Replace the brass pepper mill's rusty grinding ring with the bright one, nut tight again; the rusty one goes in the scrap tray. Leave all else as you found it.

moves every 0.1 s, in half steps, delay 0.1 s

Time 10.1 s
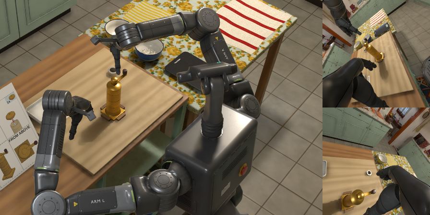C546 R490820612500600500480500598096t515488623i521606624m504606625r487607622l472604602e560784626 L465832545500600501460500408096t515512623i523394624m506394625r489459584l478458590e450823456

Ll500500484
Lr501500498l501500498
Lr500500498l501500498
Ri501500500r500492501l500499501
Ri502500500m501500500r500462496l502480507
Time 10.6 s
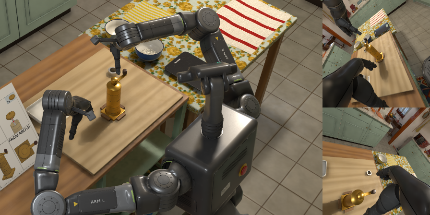C546 R490820612500600500480500598096t515488623i521606624m504606625r487607622l472604602e560784626 L465832545500600501460500408096t515512623i523394624m506394625r490460567l479462561e450823456

Ri502500500m502500500r502437471l505448498
Rr502446450l507437471 Ll500499499
Rr502473451l505458452
Rr501495473l502487461
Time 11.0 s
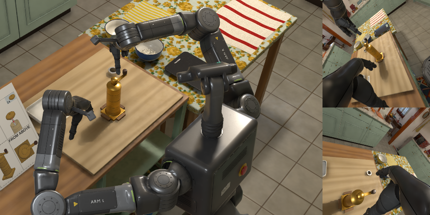C546 R490820612500600500480500598096t515488623i523606624m506606625r489541584l478543589e560784626 L465832545500600501460500408096t515512623i523394624m506394625r490460566l479461560e450823456

Rl500501482
Rr500501497
R496512500500516500500t500505501i501491501m500494500l501500498e510488498 L496504500
R494530500500542500500t500511501i501486501m500489500r500500499e495472476 L498508502498498500500
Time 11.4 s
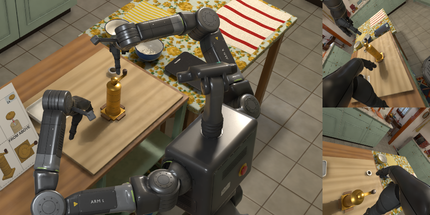C546 R490820612500600500481500598096t515488623i523605624m506606625r490540567l478539561e560784626 L465832545500600501460500408096t515512623i523394624m506394625r490460566l479461560e450823456

R494544498500566498500t500511501i500486501m500488500e480460455 L498510502
R494552498500580498500t500508500i500496500m500489500e472456441
R494550500500582500500t500505500i500497500m500495500e469464439
R494548502500576500500t500502500i500500499m501500500e466490457
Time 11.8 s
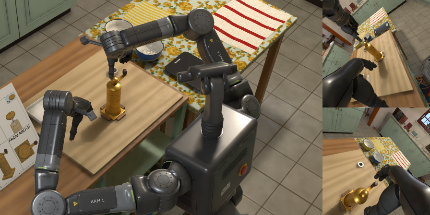C546 R490829612500600500529500596076t515500624i524591626m506592625r490540566l479539560e554777616 L465834545500600500461499408096t515512623i523394624m506394625r490460566l479461560e450823456

R494536504500558500500t500512501i500494500m500496500r500500498l500500499
R496518502t500502500i500499500m500498500r500501500l500500499 L498500502
R496506500500508500500t500509500i500496500m500495499r500500499
Rt500496499i500502500m500501500r500500501l500500501
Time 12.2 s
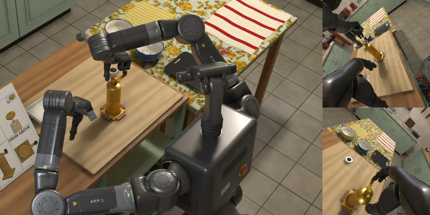C546 R489835612500600500559500581067t515507625i524588625m506589625r490540566l479539559e547778610 L466834546500600500461499408096t515512623i523394624m506394625r490460566l479461560e450823457

Rt500497500m500501500
hold
hold
R494502502 L496504500
